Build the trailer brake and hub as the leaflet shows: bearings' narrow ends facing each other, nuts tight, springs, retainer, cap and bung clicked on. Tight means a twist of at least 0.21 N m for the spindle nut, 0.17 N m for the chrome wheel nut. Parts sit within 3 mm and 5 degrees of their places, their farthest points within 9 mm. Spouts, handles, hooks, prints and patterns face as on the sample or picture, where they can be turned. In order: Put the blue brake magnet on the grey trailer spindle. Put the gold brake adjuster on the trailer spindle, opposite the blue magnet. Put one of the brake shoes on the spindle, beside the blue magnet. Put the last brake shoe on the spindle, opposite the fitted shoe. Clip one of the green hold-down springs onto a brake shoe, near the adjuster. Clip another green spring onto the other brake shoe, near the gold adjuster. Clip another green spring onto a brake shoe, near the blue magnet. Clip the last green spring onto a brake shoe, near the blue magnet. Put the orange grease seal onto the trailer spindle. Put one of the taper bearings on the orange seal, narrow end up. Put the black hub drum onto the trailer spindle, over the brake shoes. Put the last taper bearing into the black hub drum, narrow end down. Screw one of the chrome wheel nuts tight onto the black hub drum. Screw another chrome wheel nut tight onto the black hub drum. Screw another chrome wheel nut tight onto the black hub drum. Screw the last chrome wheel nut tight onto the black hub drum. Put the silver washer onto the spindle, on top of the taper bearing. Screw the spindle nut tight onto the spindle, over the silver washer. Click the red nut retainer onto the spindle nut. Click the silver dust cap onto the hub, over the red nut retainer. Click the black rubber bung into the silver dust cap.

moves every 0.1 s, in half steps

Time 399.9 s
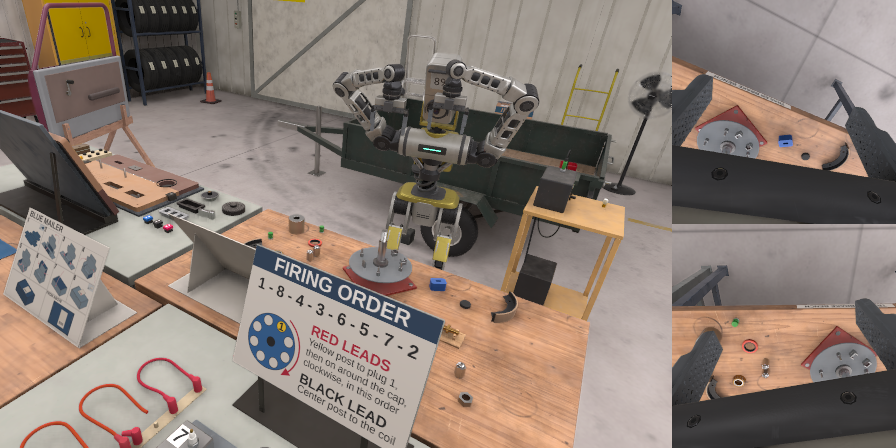C528 R555616659500600500594500467110e513585713 L607609648500600500594500467110e676576652

hold
R500506500 L500506500
R500520500e500518500 L500520500e500518500
R500536500e500536500 L500536500e500536500
R500544500e500544500 L500544500e500544500
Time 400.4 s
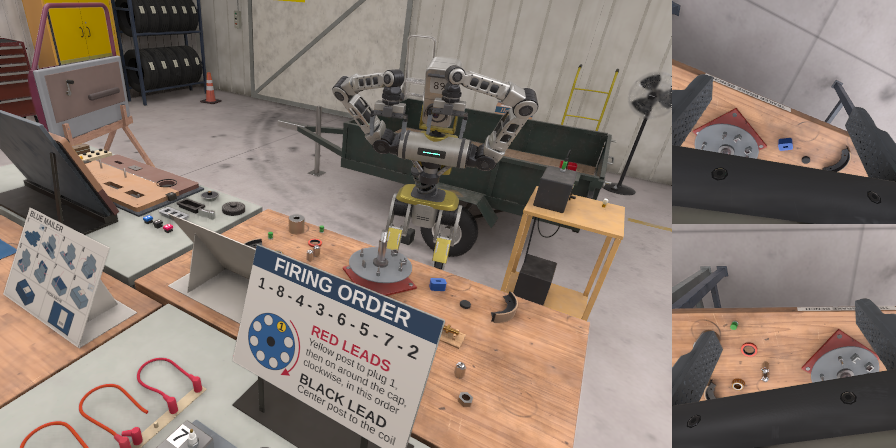C528 R555622659500600500594500467110e513589713 L607615648500600500594500467110e676580651

R500544500e498544500 L500544500e500542498
R500538500e500540500 L500538500e500540500
R500524500e504530501 L500524500e497532504
hold
hold
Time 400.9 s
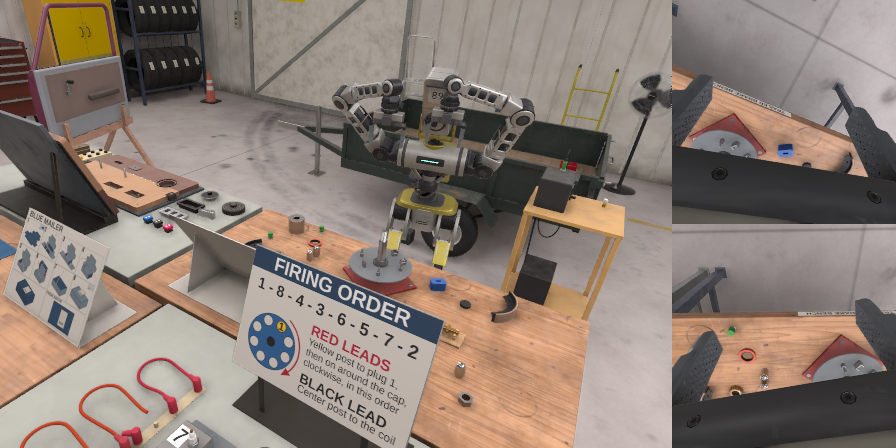C528 R555629659500600500594500467110e513598713 L607621648500600500594500467110e676589652

hold
hold
hold
B501500502
B504500511
B508500523
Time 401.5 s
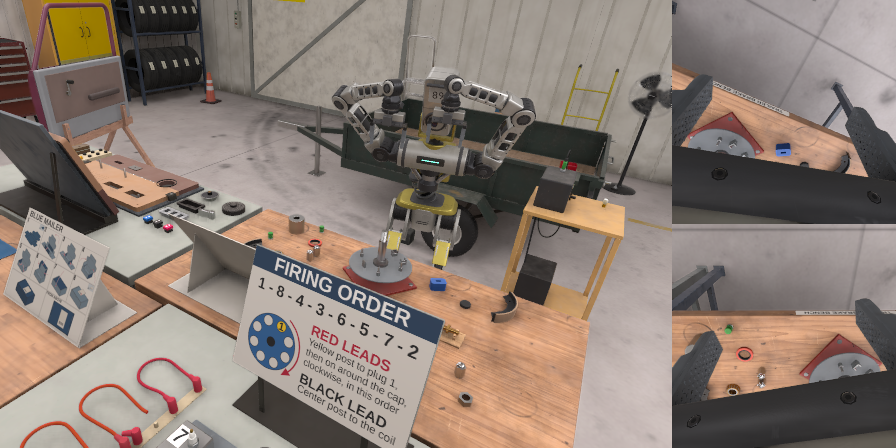C528 R556629656500600500595500469110e513597711 L608621647500600500595500469110e677588652

B512500536
B516501547
R502500498 B520501557
R503500496 B523501565
B524502570
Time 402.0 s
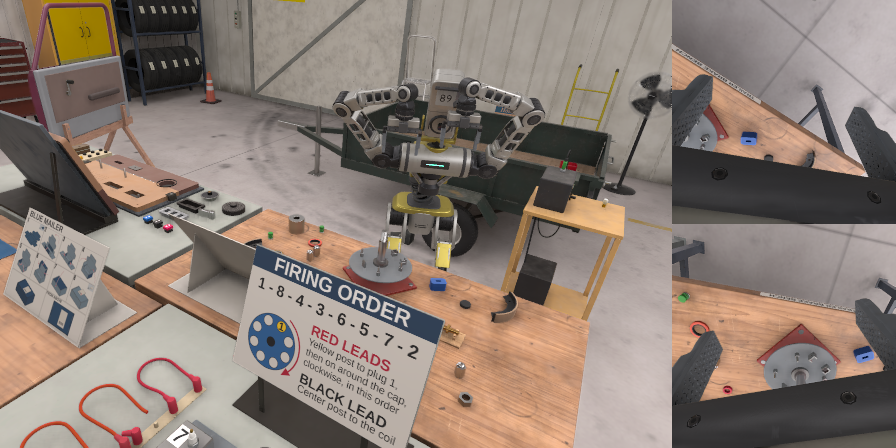C528 R568629634500600500599500490110e514597682 L621622636500600500599500490110e686588655

L502500500 B525502573
B525502575
B525502574
B524501569
B522501563
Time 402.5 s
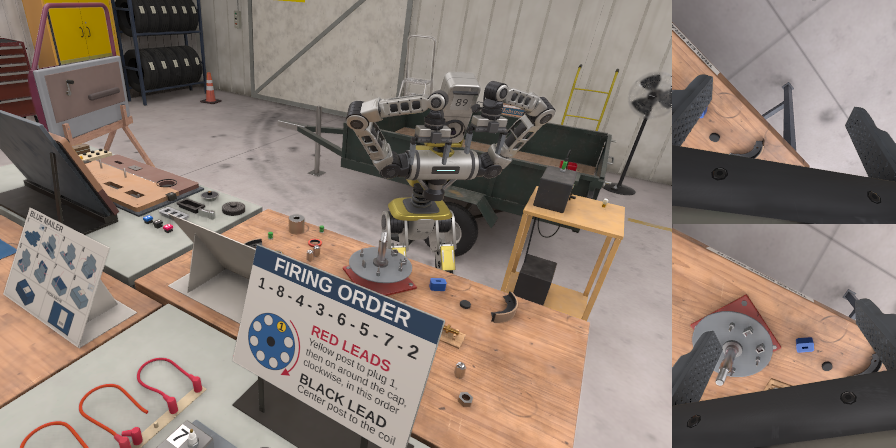C528 R590629610500600500598500518110e525597641 L641622627500600500598500518110e698589663

B519501556
L500500500 B516501547
R500500502 B512501535
B508500523
R498500502 L498500502 B504500510
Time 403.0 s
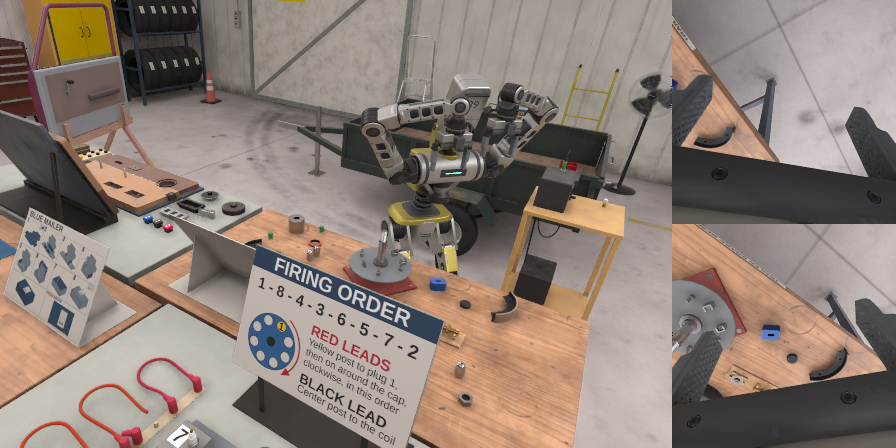C528 R603629601500600500595500531110e537597619 L651622624500600500595500531110e703589669

B503500498
B507500487
B514500477
R498502498 L499502496 B521499466
B526499457
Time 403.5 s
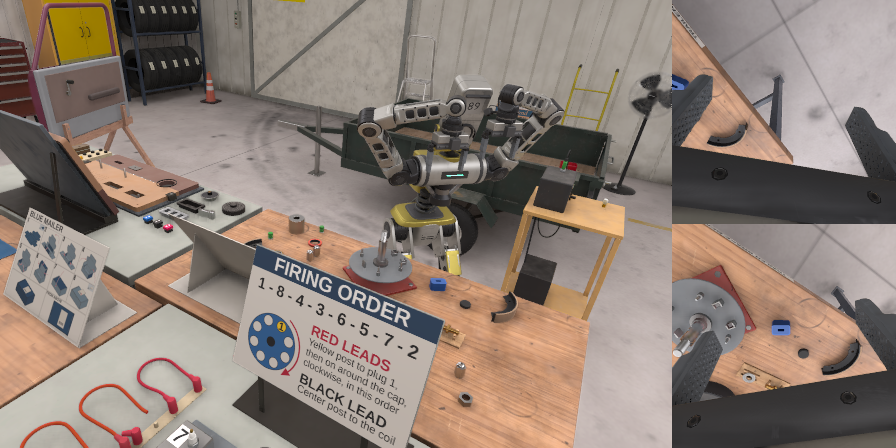C528 R598629596500600500597500523110e534597619 L648622615500600500597500523110e704588658

B531498449
B536498441
B540498435
R498500498 L498500498 B543498430
B546497426
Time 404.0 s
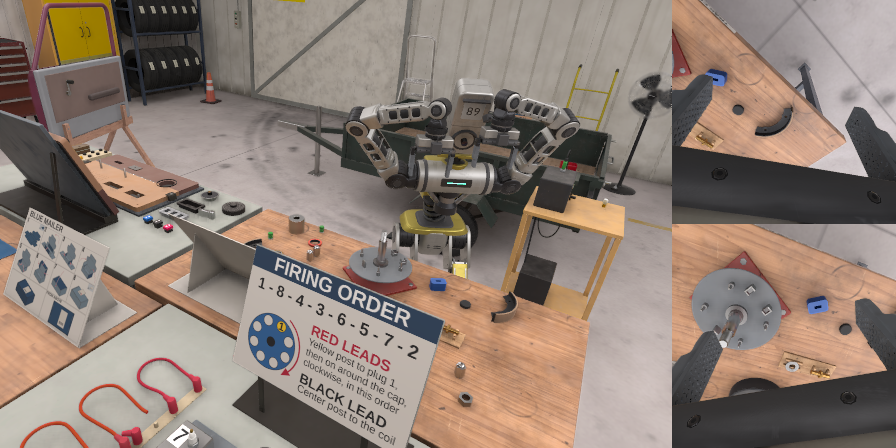C528 R581629582500600500600500499110e525597620 L634622588500600500600500499110e699588618

B547496423
B547496422
B547496422
B546497424
B544497427
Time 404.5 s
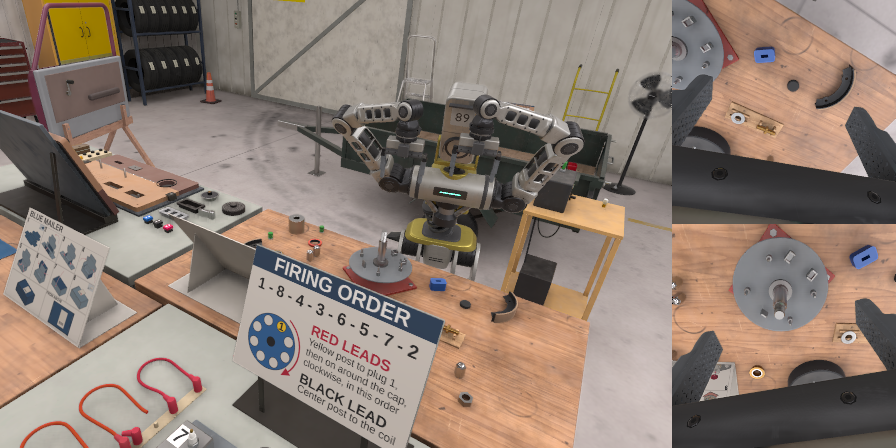C528 R556629571500600500595500470110e514597624 L609622562500600500595500470110e680588572

B541497432
B538498438
B534499444
B529499452
B523499462
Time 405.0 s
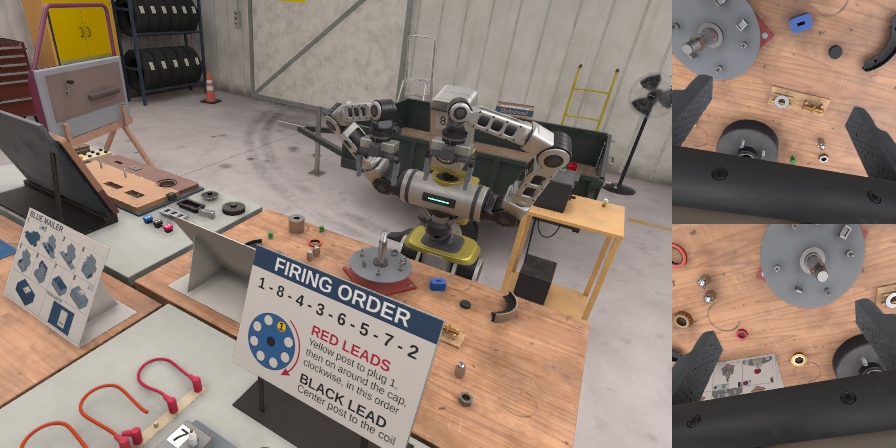C528 R537629569500600500586500450110e507597630 L586622548500600500586500450110e656588540

B517499472
B511500481
R502500500 B505500491
R502500498 L504500501
hold
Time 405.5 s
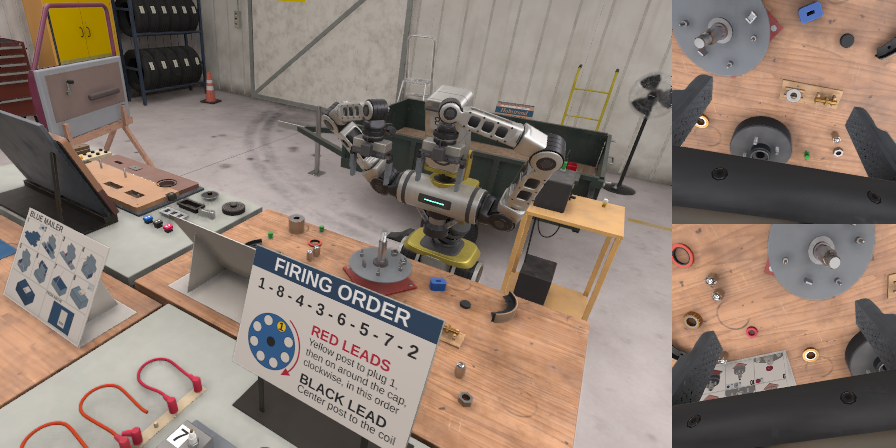C528 R533629569500600500584500446110e505597631 L581622546500600500584500446110e649589533

hold
R500500500
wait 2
R486508501500510500460
R469518505498524502460
R446530509498540502460
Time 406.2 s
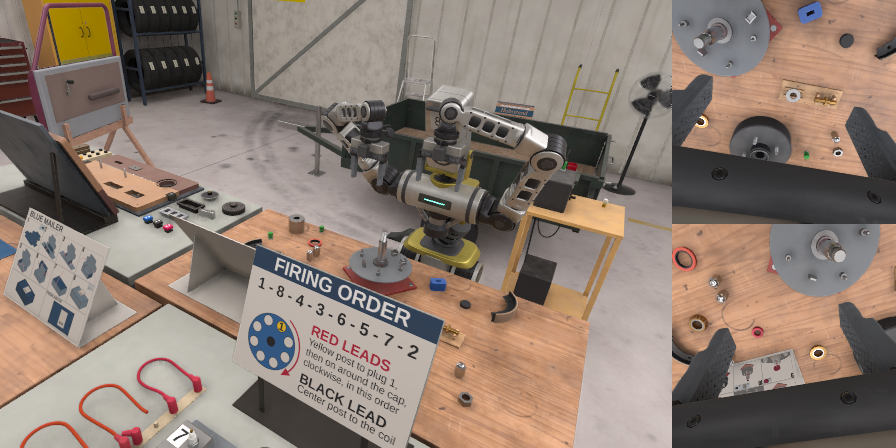C528 R530631569500600500579500439071e504599633 L581622546500600500584500446110e649589533

R427540511495554503460e466536529
R416546514495562505469
R412550515497566506500e464546528
R410550514499568506500e467548525
R410550514499568506500
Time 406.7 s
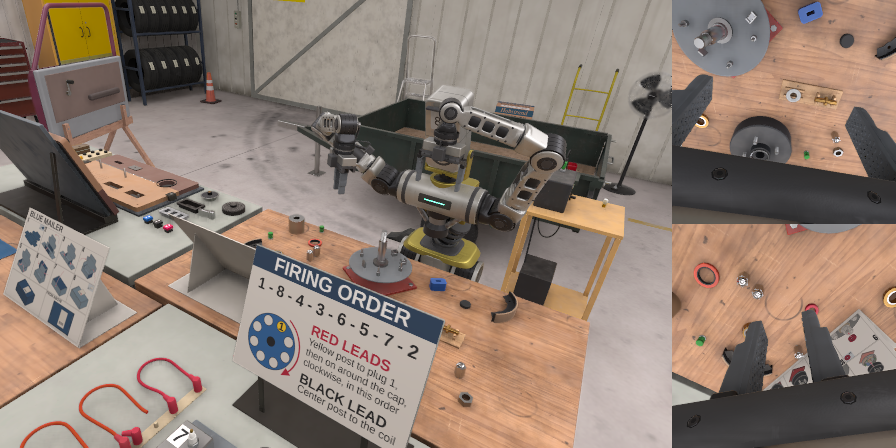C528 R507644573495600498531500405030e495610641 L581622546500600500584500446110e649589533

R410550516499568508500
R410550516499568508500e475544516 L502502500500500500463
R410550516501568506500 L504516501502496498500
R412550517501568506500 L508538501504490499500
R412550517503568507500 L516564503507484497500
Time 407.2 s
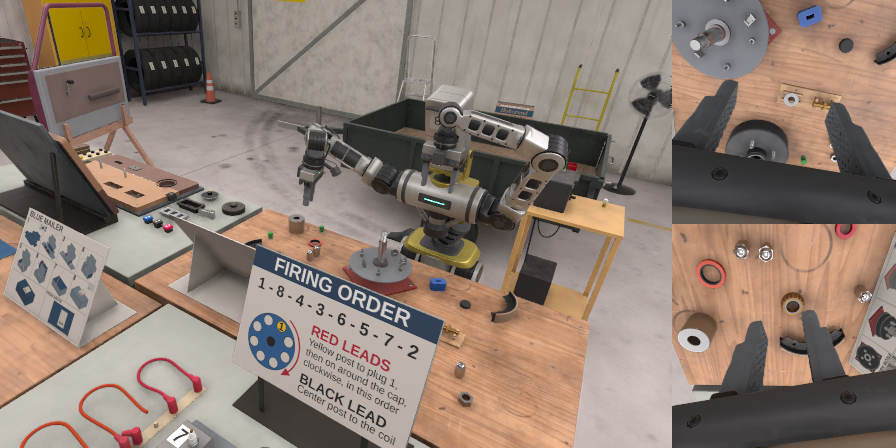C528 R482658578489599504467500406030e489621645 L582626546501600502586500449073e651589532

R412548517503568507500 L524586504507480495500
R412550517503568507500 L526598505509476495500
R414550517505568505500 L525602507511474496500
R414550517505566505500 L525604507511474496500
R412548515505566505500e487522469 L526604505511474496500
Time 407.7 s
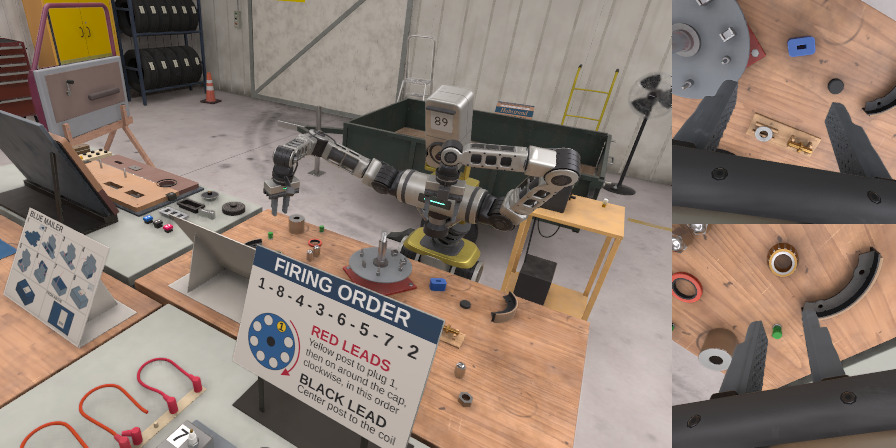C528 R458672583491598515416501446030e486626642 L589653548503599511595500469073e657596523

R414550515505566505500e485526461 L525604507511476498500
R418552516506566503500 L523604506511476498500
R418554514506564503500 L524604504511476498500
R423558513504562501500e490536433 L522602504510476500500e503528474
R435556509504552501500 L517590505508482501500e495522481
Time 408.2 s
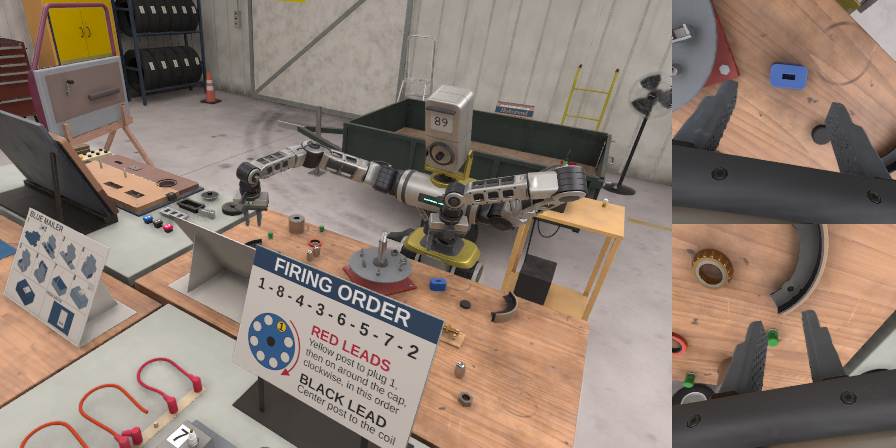C528 R435687587502597524400500506030e483634628 L596682549502598521600500493073e659604515

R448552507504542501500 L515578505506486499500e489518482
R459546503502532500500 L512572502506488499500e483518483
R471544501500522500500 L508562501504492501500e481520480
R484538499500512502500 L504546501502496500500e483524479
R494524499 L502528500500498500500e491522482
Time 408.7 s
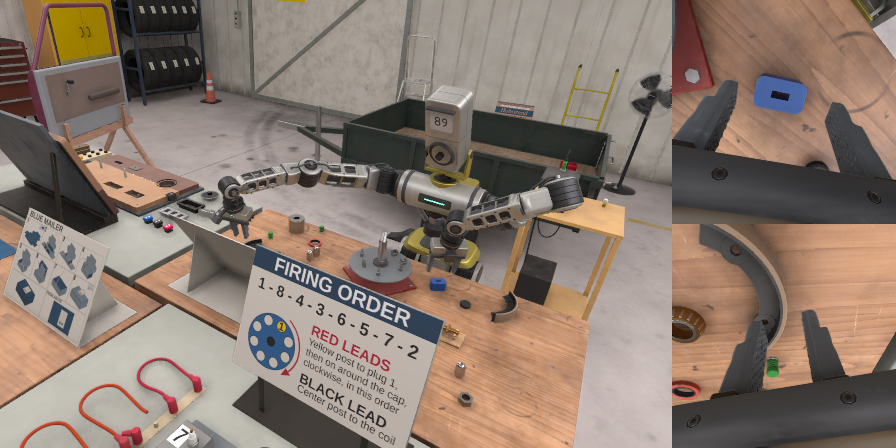C528 R425700589509597524406500534030e483644612 L598700550500596526600500502073e655610510

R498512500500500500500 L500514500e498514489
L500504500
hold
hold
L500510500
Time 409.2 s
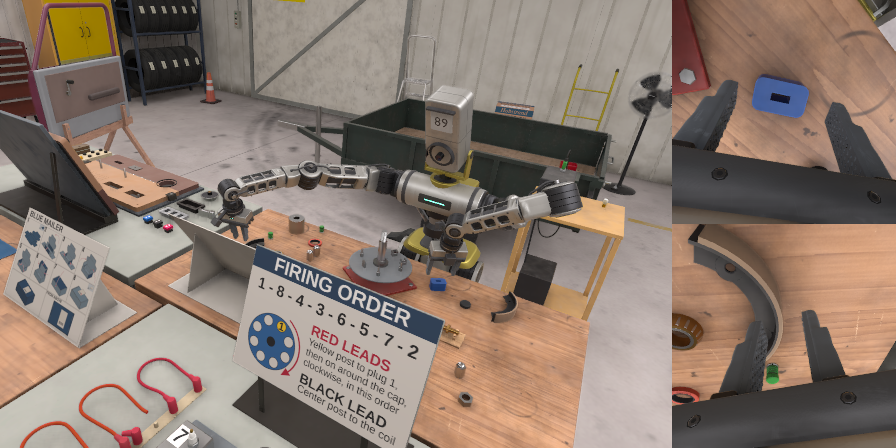C528 R425701589509597524406500534030e483646611 L598702550499597526600500502073e654611508

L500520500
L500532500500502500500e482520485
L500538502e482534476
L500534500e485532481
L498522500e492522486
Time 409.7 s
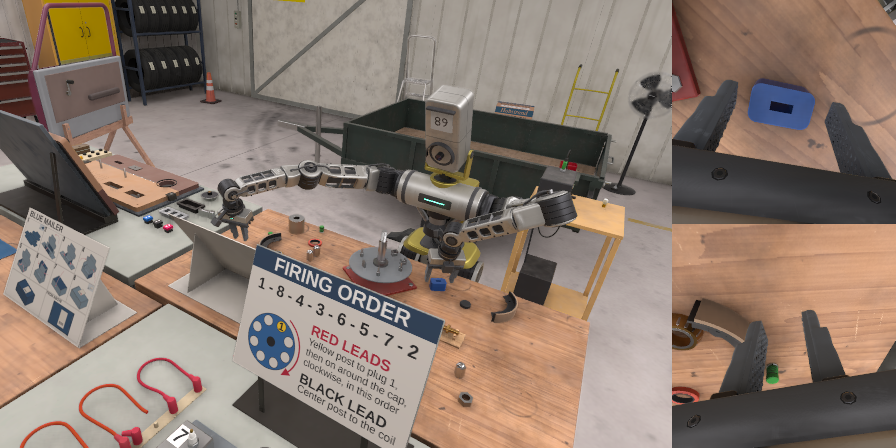C528 R425701589509597524406500534030e483645611 L599710550500597526600500501073e650617504

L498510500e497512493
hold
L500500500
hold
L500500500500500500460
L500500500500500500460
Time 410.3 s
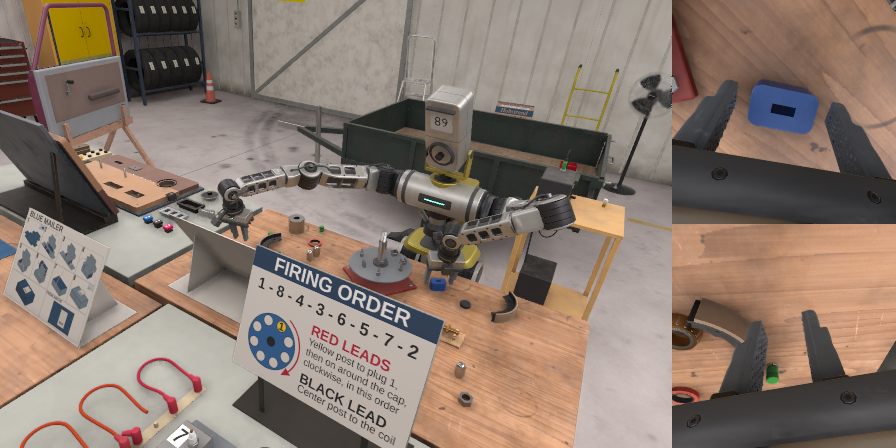C528 R425701589509597524406500534030e483645611 L598712550500597526600500502070e649619504

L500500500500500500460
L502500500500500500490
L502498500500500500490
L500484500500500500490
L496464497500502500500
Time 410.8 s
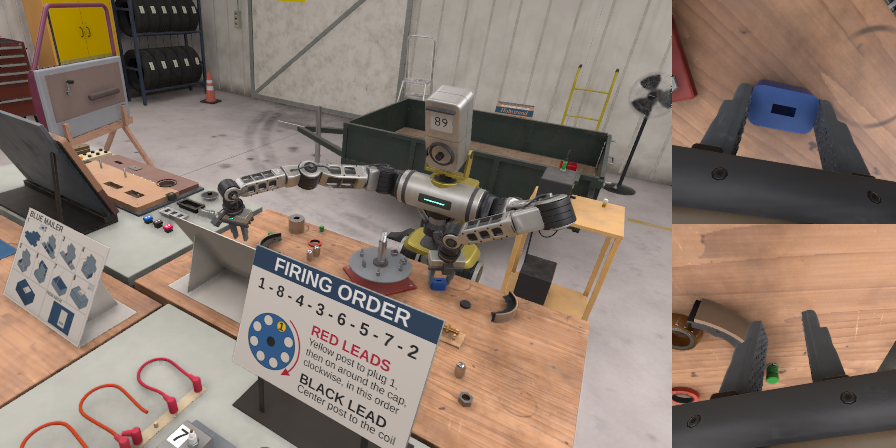C528 R425701589509597524406500534030e483645611 L598710550500597526600500502050e650618504

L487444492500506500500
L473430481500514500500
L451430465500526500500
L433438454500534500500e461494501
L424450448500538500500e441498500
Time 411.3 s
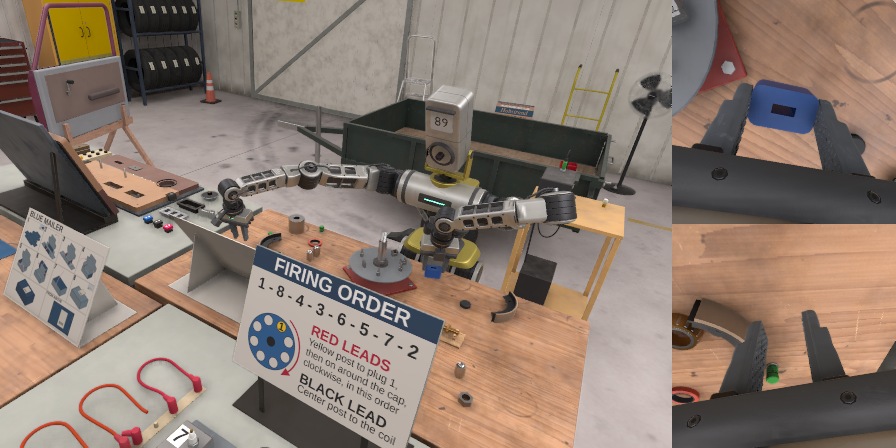C528 R425701589509597524406500533030e483645611 L588693543505597526599500483050e649616505

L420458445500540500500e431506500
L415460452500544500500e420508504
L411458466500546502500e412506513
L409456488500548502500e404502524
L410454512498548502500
